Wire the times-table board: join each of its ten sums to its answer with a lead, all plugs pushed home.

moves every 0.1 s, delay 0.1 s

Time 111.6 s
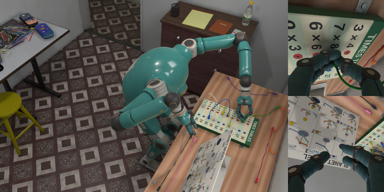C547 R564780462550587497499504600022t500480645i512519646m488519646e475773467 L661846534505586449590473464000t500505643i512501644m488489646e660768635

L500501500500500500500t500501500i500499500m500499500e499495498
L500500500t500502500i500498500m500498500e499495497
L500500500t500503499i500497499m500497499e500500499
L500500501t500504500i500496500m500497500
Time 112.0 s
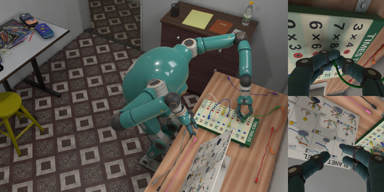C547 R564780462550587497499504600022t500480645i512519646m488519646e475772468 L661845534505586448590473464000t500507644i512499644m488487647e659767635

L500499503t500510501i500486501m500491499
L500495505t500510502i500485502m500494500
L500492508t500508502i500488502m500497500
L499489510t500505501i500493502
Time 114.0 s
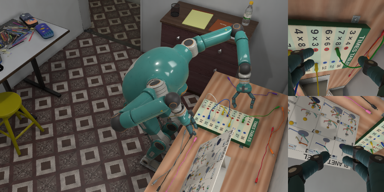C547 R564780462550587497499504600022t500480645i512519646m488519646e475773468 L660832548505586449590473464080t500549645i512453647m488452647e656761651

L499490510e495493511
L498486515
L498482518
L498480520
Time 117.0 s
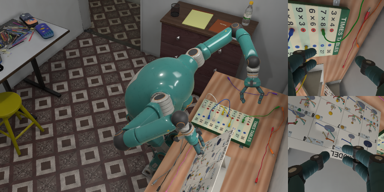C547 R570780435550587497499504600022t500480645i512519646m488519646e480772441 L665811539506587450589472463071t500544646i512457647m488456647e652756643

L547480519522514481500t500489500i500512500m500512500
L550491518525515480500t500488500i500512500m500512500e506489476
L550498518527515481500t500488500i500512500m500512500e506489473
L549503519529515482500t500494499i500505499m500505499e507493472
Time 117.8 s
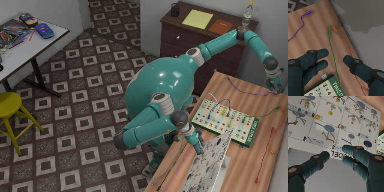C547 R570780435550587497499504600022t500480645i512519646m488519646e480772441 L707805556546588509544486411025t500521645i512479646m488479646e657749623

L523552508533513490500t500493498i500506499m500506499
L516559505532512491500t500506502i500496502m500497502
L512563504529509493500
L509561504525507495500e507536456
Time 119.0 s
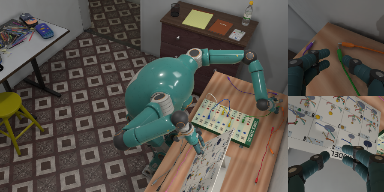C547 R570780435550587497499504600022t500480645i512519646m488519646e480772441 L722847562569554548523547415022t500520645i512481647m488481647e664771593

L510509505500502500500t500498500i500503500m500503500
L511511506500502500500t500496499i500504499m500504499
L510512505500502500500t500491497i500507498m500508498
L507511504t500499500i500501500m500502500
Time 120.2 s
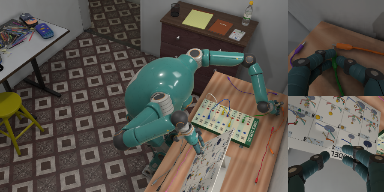C547 R569780435550587497499504600022t500480645i512519646m488519646e480772441 L728855564572553545520546414003t500508642i512492647m488486647e665777593

Lt500497500i500506497m500509497
Lt500491497i500510495m500514495
Lt500491496i500510495m500515494
Lt500491496m500516494
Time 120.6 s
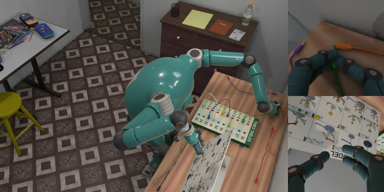C547 R569780435550587497499504600022t500480645i512519646m488519646e480772441 L728855564572553545520546414000t500506642i512498644m488486647e665777593

hold
L499505502t500489495i500509496m500519493
L498491501t500486493i500511494m500521491
L497472499500500500500t500486492m500522490
L495448496503503502500t500486493i500510495m500518492
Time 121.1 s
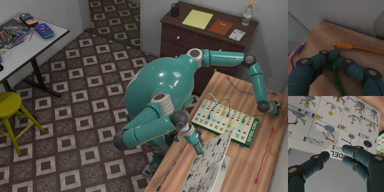C547 R570780435550587497499504600022t500480645i512519646m488519646e480772441 L728854565571554546520547414000t500506642i512500644m488488647e665776593

L490435494507507507500t500491496i500505498m500513495e493457512
L487432492511510511500t500494498i500503499m500511496e489454511
L484435491515513514500e487458509
L477440488517515516500t500495498i500502499m500510496e486462505
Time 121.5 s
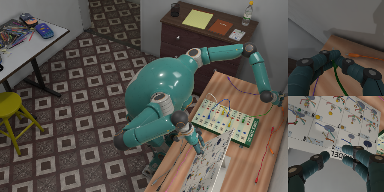C547 R569780435550587497499504600022t500480645i512519646m488519646e480773441 L724828562571555544507557418000t500506643i512499644m488488647e662759599

L470446484518516517500t500493497i500503498m500511496
L462454479519518518500t500491495i500505497m500513495
L455464475519519519500t500488494i500507496m500515494
L451473473519520519500t500486493i500509495m500516493
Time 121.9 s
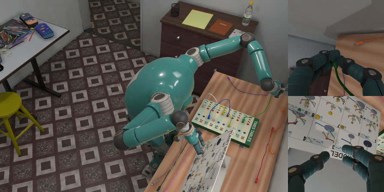C547 R570780435550587497499504600022t500480645i512519646m488519646e480772441 L711804555567561543472574439000t500507643i512499644m488488647e656744599

L449480472519521519500t500485492i500510495m500518492
L447485471519521520500t500483490i500512494m500520491
L447489471519522520500i500511494e485487475
L447493471518523519500t500483490i500511494m500521491e485489474
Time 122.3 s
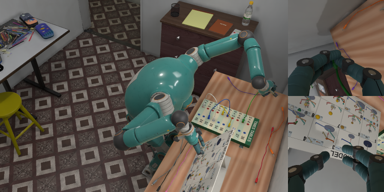C547 R570780435550587497499504600022t500480645i512519646m488519646e480772441 L688795543561567542437573475000t500506643i512501644m488488647e650736592

L447496471518524519500t500485492i500509495m500519492e486494472
L447499471517524519500t500488494i500507496m500516493e486497471
L447502471516524519500t500486492i500509495m500518492
L446503471516524519500t500487493i500508496m500517492
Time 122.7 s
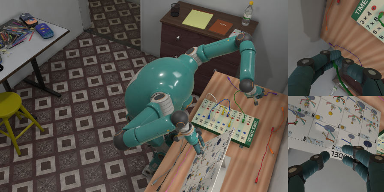C547 R570780435550587497499504600022t500480645i512519646m488519646e480772441 L664793530556573540417552521000t500506643i512501644m488489647e643733580

L446506470515525518500t500490495i500506497m500514494
L446510470514525517500t500494498i500502499m500510496
L446514471513524517500e481511464
L447520471512523516500e479514463
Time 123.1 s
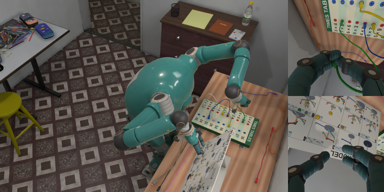C547 R570780435550587497499504600022t500480645i512519646m488519646e480772441 L639796517550578538423520561000t500507643i512500644m488489647e636736565

L450528473511522515500e480520464
L458541478511521514500m500511496e485528467
L469552485509520513500e489527474
L489556503506514509500e501519489
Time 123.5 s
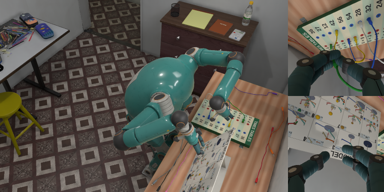C547 R569780435550587497499504600022t500480645i512519646m488519646e480772441 L617809506544582537447491584000t500507644i512500644m488489647e628745549

L507554522503508505500t500490496i500505498m500513495e517515504
L522545538501504503500t500488494i500507497m500515494
L530534546t500486492i500509495m500517492
L525521538t500484491i500510494m500519491
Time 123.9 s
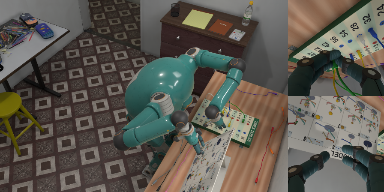C547 R569780435550587497499504600022t500480645i512519646m488519646e480772441 L618832514542583535462481590000t500506644i512500645m488489647e634752549

L516511524t500482489i500512493m500520490
L507504510t500484491i500510494m500519491
L502501503t500490495i500506497m500514494
Lt500494498i500502499m500511496
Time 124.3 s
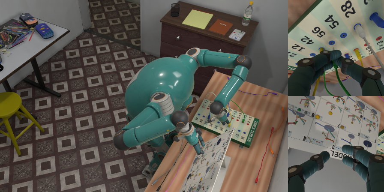C547 R570780435550587497499504600022t500480645i512519646m488519646e480772441 L626838525542584535462481591000t500505643i512501644m488489647e643754557

hold
hold
L499503499498500500500t500492496i500504498
L498506499496500501500
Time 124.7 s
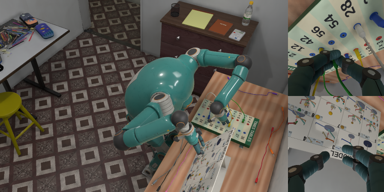C547 R570780435550587497499504600022t500480645i512519646m488519646e480772441 L626838526542584535462481590000t500507644i512500644m488489647e643754557

L499507500497500501500
L501506500
L502506501
L503506501e500500500
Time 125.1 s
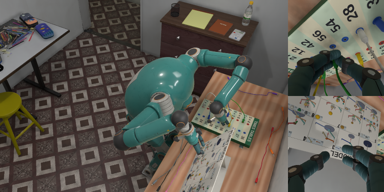C547 R570780435550587497499504600022t500480645i512519646m488519646e480772441 L626841525541585532462484591000t500506644i512500644m488489648e644755558

L502506501
L500504500
L499503500499500500500
hold
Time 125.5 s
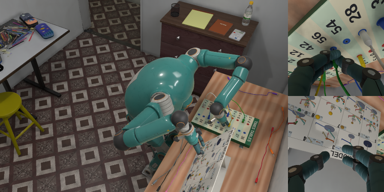C547 R570780435550587497499504600022t500480645i512519646m488519646e480772441 L627843526541585532462484591000t500506644i512500644m488489648e644755558

hold
hold
L500504500
L500508500
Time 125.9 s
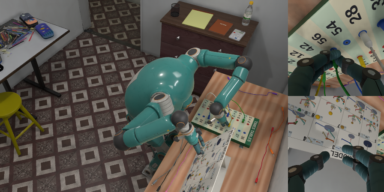C547 R570780435550587497499504600022t500480645i512519646m488519646e480772441 L627844526541586531462485591000t500506644i512500644m488489648e644755558

L500511501501500501500
L500513502t500490495i500506497m500514494
L500511502500500501500t500488494i500507496m500516493
L499511502500500502500t500486493i500509496m500517493
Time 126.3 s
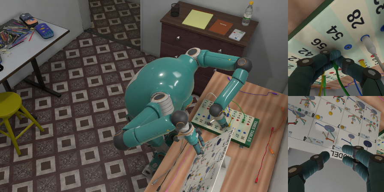C547 R569780435550587497499504600022t500480645i512519646m488519646e480772441 L626847526541585532462484591000t500506643i512500644m488489647e644758557

Lt500484492i500511495m500518493
L499510503t500482491i500512494m500520492
Lt500481489i500512493m500520491
hold
L500509503t500482490
L500504502500500501500t500489494i500504496m500513494
L500500500500500500500t500503500i500490501m500501499
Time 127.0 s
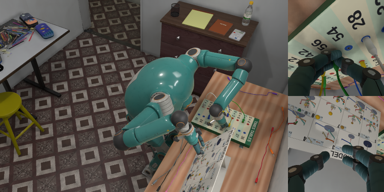C547 R569780435550587497499504600022t500480645i512519646m488519646e480772441 L626847525541586531462485591000t500505643i512502644m488490646e644758557

L500500500t500514502i500482502m500493500
L500500500t500515503i500481503m500491500
L499499500t500515503m500491501
L498498498t500506501m500495500
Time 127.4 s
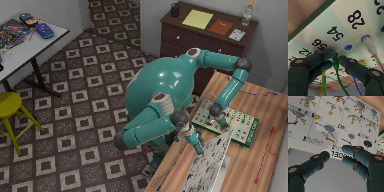C547 R570780435550587497499504600022t500480645i512519646m488519646e480773441 L626847525541586531462485591012t500515644i512489645m488485646e644758557

L497496496t500501500i500494501m500499500
L493490493
L481473483i500499500
L469457474498499500500t500499500e475477486
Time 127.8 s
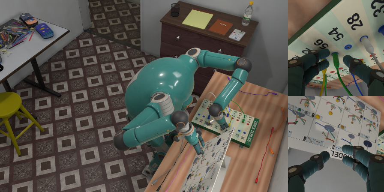C547 R570780435550587497499504600022t500480645i512519646m488519646e480772441 L625844524541586531462485591024t500521645i512480646m488480646e643757556

L464450471492497500500i500501500e474471491
L468448472486496500500e479468501
L483447477481494500500
L502447482478492501500
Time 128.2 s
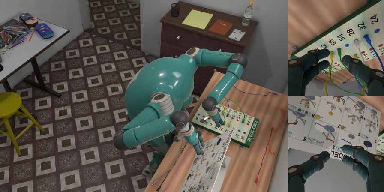C547 R569780435550587497499504600022t500480645i512519646m488519646e480772441 L610824512540589523459495591023t500520645i512481646m488481646e633745553

L529460487477492502500
L553476490475491503500
L564488491474490504500e538504555
L566494491474490505500e535511555
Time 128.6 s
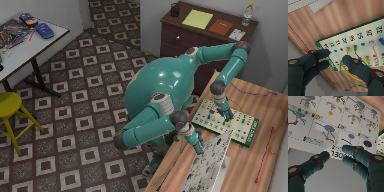C547 R569780435550587497499504600022t500480645i512519646m488519646e480772441 L621806504536593495448525582022t500520645i512481646m488481646e641737569

L565498491473491506500e533521553
L564502491473491507500e529526551
L565506491474491508500
L564511491474492508500
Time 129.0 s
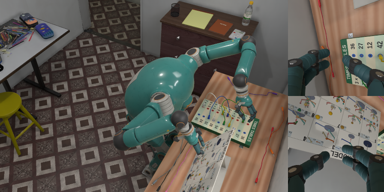C547 R570780435550587497499504600022t500480645i512519646m488519646e480772441 L650804499530588462434548558022t500520645i512481646m488481646e656745593

L561521491475492509500
L557531491476493510500
L547544493477494510500e512546519
Re500500500 L535556495479495509500e509548514
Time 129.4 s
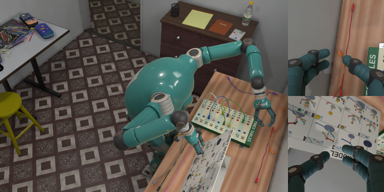C547 R570780435550587497499504600022t500480645i512519646m488519646e480772441 L677813494524572435421553530022t500520645i512481646m488481646e664763607

L523564495482497508500
L515565495486498507500
L508550495492498505500
L504530495497499502500
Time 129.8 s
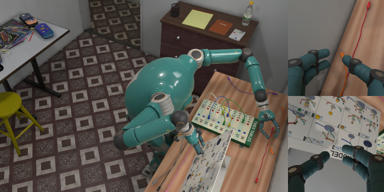C547 R570780435550587497499504600022t500480645i512519646m488519646e480772441 L688839492520556419413548512022t500520645i512481646m488481646e667785611

L501513496
L500504498
hold
hold
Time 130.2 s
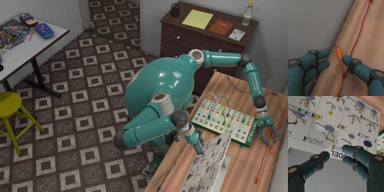C547 R570780435550587497499504600022t500480645i512519646m488519646e480772441 L689847491520554418412546510022t500520645i512481646m488481646e667792609

L501505493t500497500i500504500m500503500
L502510486500501500500t500497499i500502500m500501500
L502512485t500492497i500506498m500506498
L502511488t500499500i500501500m500501500
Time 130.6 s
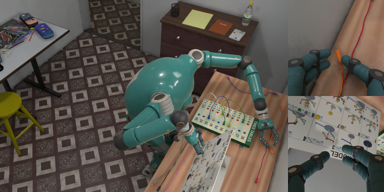C547 R570780435550587497499504600022t500480645i512519646m488519646e480772441 L690849487519554418412546510018t500518645i512483646m488482646e666793606

L501511492t500494499i500505499m500505499
L500511494500501500500t500501502i500501501m500500501
L501511497t500498501i500503501m500503501
L500509499t500498501i500503501m500503501
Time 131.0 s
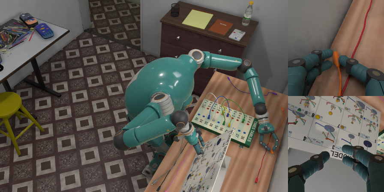C547 R570780435550587497499504600022t500480645i512519646m488519646e480772441 L690854483518554418412546511011t500514645i512487646m488485646e666795601

L500508501t500496500i500504500
L501508501t500497501i500505500m500505500
L502508501t500503501i500505500m500501500
Li500505500
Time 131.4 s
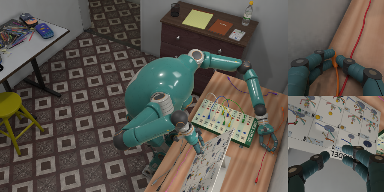C547 R569780435550587497499504600022t500480645i512519646m488519646e480772441 L690856483518553417412547511002t500508644i512491647m488487647e666797600

L502508502501499500500i500505500m500501499
Li500505500
Li500505500
Lt500501501i500502499m500504499
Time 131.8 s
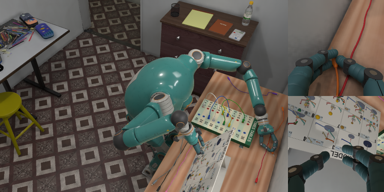C547 R569780435550587497499504600022t500480645i512519646m488519646e480772441 L690856483518553417412547511000t500508643i512496647m488487647e666798600

Lt500494498i500506496m500509497
Lt500488495i500510494m500514495
Lt500488494i500511494m500515494
hold
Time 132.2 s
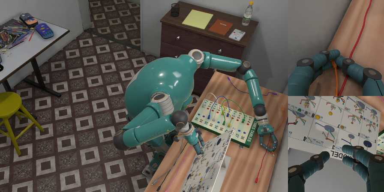C547 R569780435550587497499504600022t500480645i512519646m488519646e480772441 L690856483518553417412547511000t500506643i512499645m488487647e666798600

hold
hold
L501506502
hold
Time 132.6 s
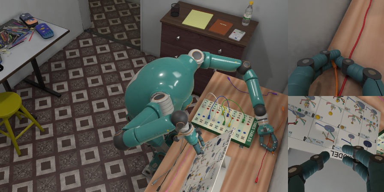C547 R569780435550587497499504600022t500480645i512519646m488519646e480772441 L690856483518553417412547511000t500505642i512500645m488487647e666798600

hold
L500497502t500485492i500513493m500519492
L499482501503500501500t500484491i500514492m500520491e502477500
L496465499509500501500e503457492
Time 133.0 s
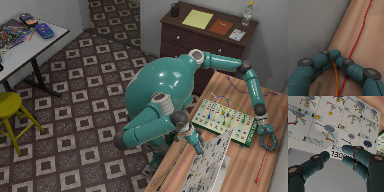C547 R570780435550587497499504600022t500480645i512519646m488519646e480772441 L690855483518554418412546511000t500505642i512501645m488488647e666798601

L493456500518499502500t500485492i500512493m500518492
L482461505527499503500t500491496i500507496m500513495
L470467510534500504500t500489494i500509495m500515494
L462479514539500505500t500486493i500511494m500517493
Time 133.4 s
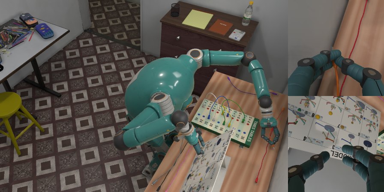C547 R570780435550587497499504600022t500480645i512519646m488519646e480773441 L685838485518577439411539523000t500506643i512501645m488488647e665776595

L459487515541500506500t500484491i500513493m500519492
L458494515541500506500t500483490i500514492m500519491
L458498516541499505500m500520490
L456500517541499505500
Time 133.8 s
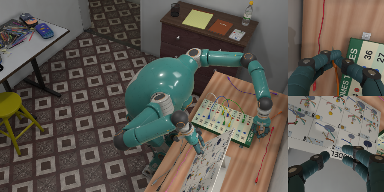C547 R570780435550587497499504600022t500480645i512519646m488519646e480773441 L667833493511599493409513539000t500505642i512501644m488488647e657763575

L454501517540500505500
L456505522535500504500e467512456
L461511531526499503500
L473513534516499502500t500485493i500512494m500518492
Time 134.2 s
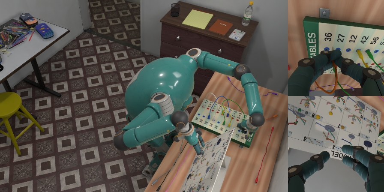C547 R569780435550587497499504600022t500480645i512519646m488519646e480773441 L648834504505589546408486538000t500505642i512501644m488488647e643766552

L487512529507500501500t500488494i500510495m500516493
L497507517t500485492i500512493m500518491
L500503506t500490495i500508496m500514494
L500501501t500495498i500504498m500510496
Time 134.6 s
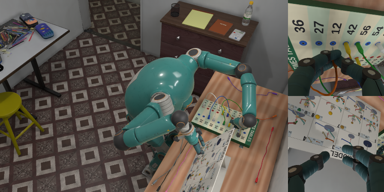C547 R570780435550587497499504600022t500480645i512519646m488519646e480773441 L643838515504584554408482536000t500505643i512501645m488488647e645766554

hold
L500500500
L499501500501500499500t500493497
L498504500502500498500
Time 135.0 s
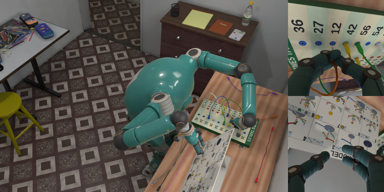C547 R570780435550587497499504600022t500480645i512519646m488519646e480773441 L643838515504584554408482536000t500506643i512500645m488488647e645766555

L498506500502500498500
L498506501501500498500
L500506502
L501506503
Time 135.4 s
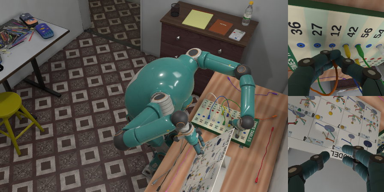C547 R570780435550587497499504600022t500480645i512519646m488519646e480773441 L642841515507582556408484535000t500506643i512500645m488488647e644767553

L501506502
L500505500
L500504499
L500502500
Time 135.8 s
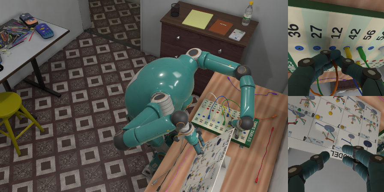C547 R570780435550587497499504600022t500480645i512519646m488519646e480773441 L642843516507582556408484535000t500506643i512500645m488488647e645769553

hold
L500500500
hold
L500501500
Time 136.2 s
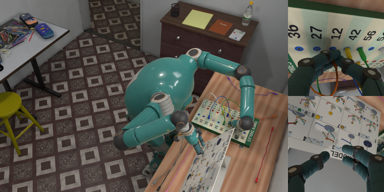C547 R570780435550587497499504600022t500480645i512519646m488519646e480773441 L642843516507582556408484535000t500506643i512500645m488488647e645769553

L500504500
L500508500
L499511501500500501500
L499512502t500492496i500506497m500511496
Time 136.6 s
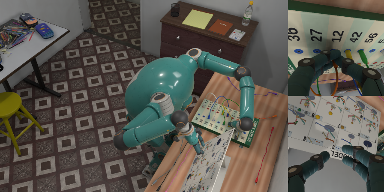C547 R569780435550587497499504600022t500480645i512519646m488519646e480773441 L642845516507582556408484535000t500506643i512500645m488488647e645770553

L499512502499500501500t500490495i500508496m500513495
L498511502t500488494i500510495m500515494
Lt500486493i500512494m500517493
Lt500484492i500513493m500518492
